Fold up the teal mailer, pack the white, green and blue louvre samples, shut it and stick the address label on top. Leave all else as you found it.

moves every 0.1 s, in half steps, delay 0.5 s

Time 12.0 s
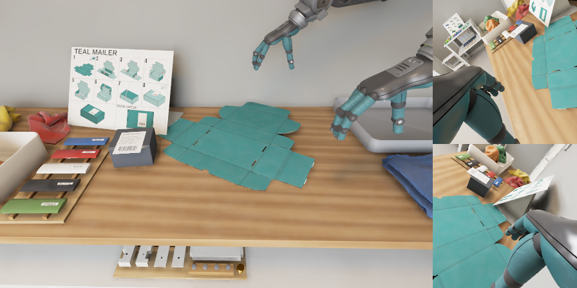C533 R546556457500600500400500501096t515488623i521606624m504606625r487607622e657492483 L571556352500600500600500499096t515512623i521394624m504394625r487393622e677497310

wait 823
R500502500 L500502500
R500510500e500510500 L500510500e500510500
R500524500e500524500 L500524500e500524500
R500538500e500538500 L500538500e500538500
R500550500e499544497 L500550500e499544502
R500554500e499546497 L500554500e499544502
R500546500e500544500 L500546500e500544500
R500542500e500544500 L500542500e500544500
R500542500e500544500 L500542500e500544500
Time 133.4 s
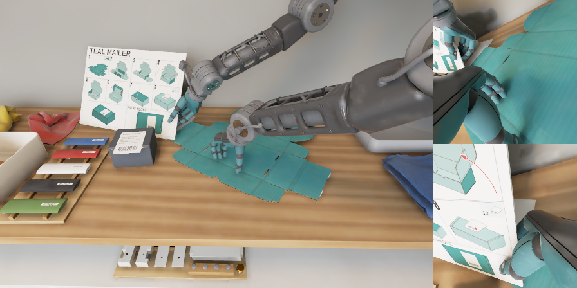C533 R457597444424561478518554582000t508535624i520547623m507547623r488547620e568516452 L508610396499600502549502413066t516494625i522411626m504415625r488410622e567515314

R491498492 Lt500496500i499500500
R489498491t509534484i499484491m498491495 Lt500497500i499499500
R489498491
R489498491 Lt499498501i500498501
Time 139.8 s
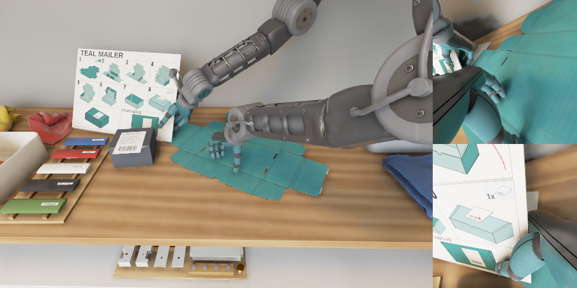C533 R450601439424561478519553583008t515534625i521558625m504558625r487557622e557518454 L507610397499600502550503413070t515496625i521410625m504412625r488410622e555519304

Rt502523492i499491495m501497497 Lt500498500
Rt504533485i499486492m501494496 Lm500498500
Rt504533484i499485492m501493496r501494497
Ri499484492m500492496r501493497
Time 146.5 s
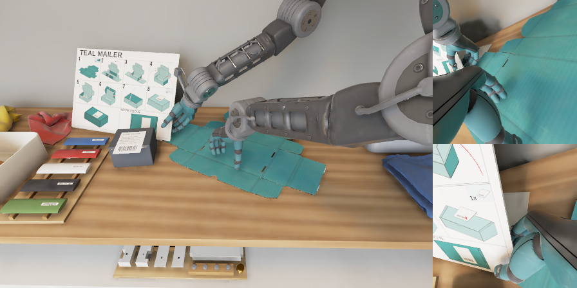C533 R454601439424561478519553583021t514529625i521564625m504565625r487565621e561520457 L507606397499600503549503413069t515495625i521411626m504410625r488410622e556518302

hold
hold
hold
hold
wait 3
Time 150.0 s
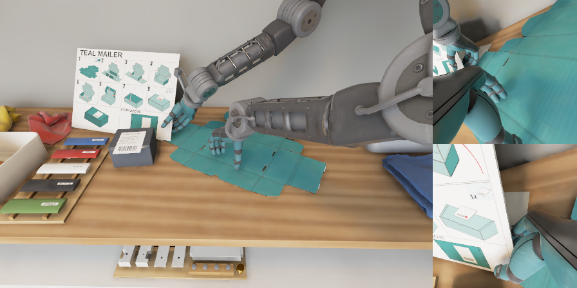C533 R454601439424561478519553583021t514529625i521564625m504565625r487565621e561520457 L507606397499600503549503413069t515495625i521411626m504410625r488410622e556518302

hold
hold
hold
hold
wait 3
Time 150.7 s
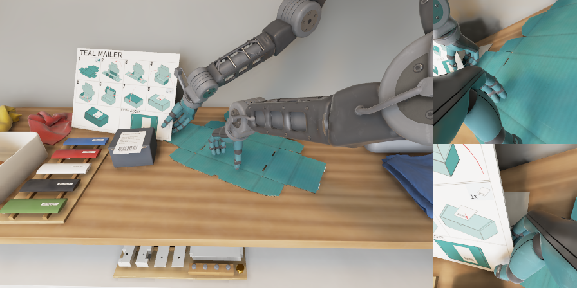C533 R454601439424561478519553583021t514529625i521564625m504565625r487565621e561520457 L507606397499600503549503413069t515495625i521411626m504410625r488410622e556518302

hold
hold
hold
hold
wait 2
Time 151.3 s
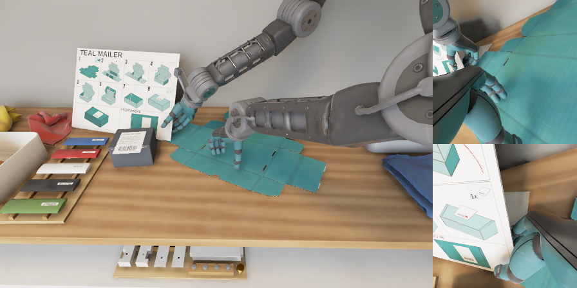C533 R454601439424561478519553583021t514529625i521564625m504565625r487565621e561520457 L507606397499600503549503413069t515495625i521411626m504410625r488410622e556518302

hold
hold
hold
hold
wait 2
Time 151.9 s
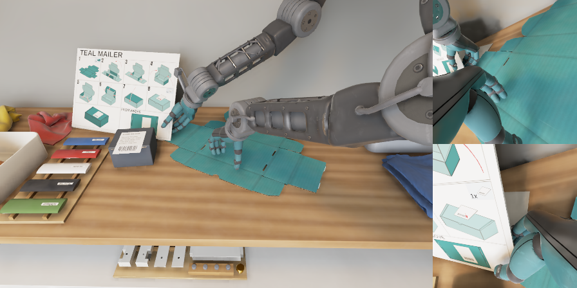C533 R454601439424561478519553583021t514529625i521564625m504565625r487565621e561520457 L507606397499600503549503413069t515495625i521411626m504410625r488410622e556518302

hold
hold
hold
hold
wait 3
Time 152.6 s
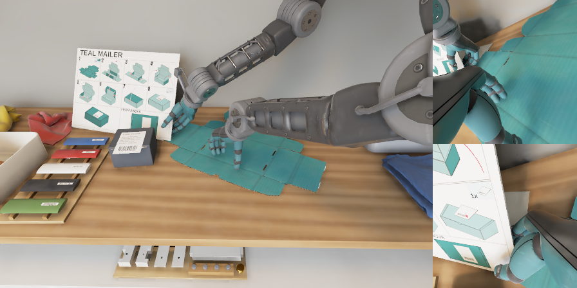C533 R454601439424561478519553583021t514529625i521564625m504565625r487565621e561520457 L507606397499600503549503413069t515495625i521411626m504410625r488410622e556518302

hold
hold
R499498502t501504499r500497500 L512486489
R497496505t502513497i499495499m500497499r500494500 L526474476r500501500
R496496502t500506500i500496500m500495500r500495500 L550478458502498501500t500495500i500502500m500502500
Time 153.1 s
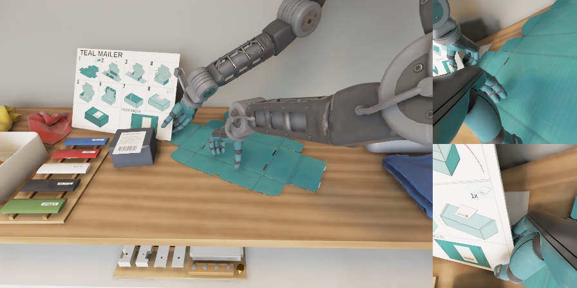C533 R454601439424561478519553583021t514529625i521564625m504565625r487565621e561520457 L507606397499600503549503413069t515495625i521411626m504410625r488410622e556518302

R496496502r500495500 L568488448505494503500t499500500i500499500m500500499r500502500
R499496502t499500501i500497501m500496501r500495500 L582494440507492504500t500492500i500504500m500503500
Rt500503500i500496500m500496500r500495500 L587494436507492504500t500500499i500502500r500502500
R513500494t500504500i500495500m500495500r500495500 L587496436507494504500t500493500i500503500
R526500488t500504500i500495500m500495500r500495500 L585496435506494506500t500501500i500499500r500502500
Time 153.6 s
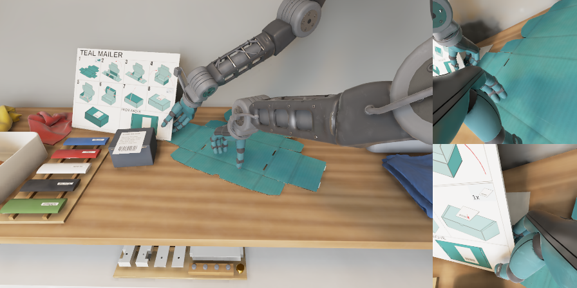C533 R453600439424561478519553583012t516536623i521562625m504563625r487561622e561520457 L511603394499600503549503413069t515495625i521411626m504410625r488410622e561516297

R536502484t500504500i500495500m500495500r500499500 L587496436506492506500t500501500i500501500m500501500
R534500483t500504500m500499500 L588496437507492504500t500501500i500499500r500502500
R534500483t501513495i499493497m501496498r501498499 L587496436507492504500t500501500i500502500m500502500
R535500482t503527487i499486493m501493495r501496498 L585496435506492506500i500499500m500501500r500502500
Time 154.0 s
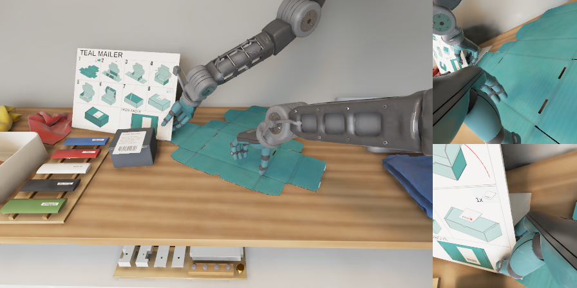C533 R453600440424561478519553583005t515537624i521558625m504558625r487556622e562520457 L527601381496600507554509416062t515490624i521414626m504413625r488412621e579507287

R535500482t505534481i498480490m501489494r501495498 L582498440504494505500t500494500i500503500m500502500
R534500483 L574498445505494503500t500499500m500502500r500502500
R531498484i497479490m500488494e535506493 L555498457503494502500t500494500i500504500
R533498485e535506489 L541498469503496502500t500502500i500501500
